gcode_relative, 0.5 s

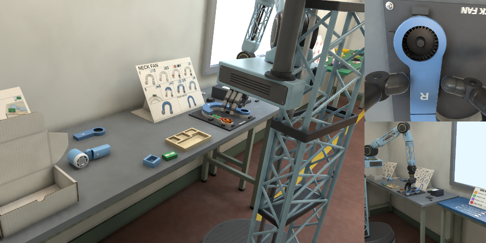R 475 -244 46, -1 6 -100, -20 98 6, 39, tips 0 -32 157, 30 96 176, 0 30 160, -30 95 176. Base. Camera -572 961 626, 72 -57 -40, -59 -80 7

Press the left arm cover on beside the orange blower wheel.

G91 G1 X7.0 Y34.0 Z36.7 A-0.4 B-0.1 C2.9 S42.0
M100 (index) 0.0 23.6 -15.1
M100 (ring) 0.0 22.4 -15.0
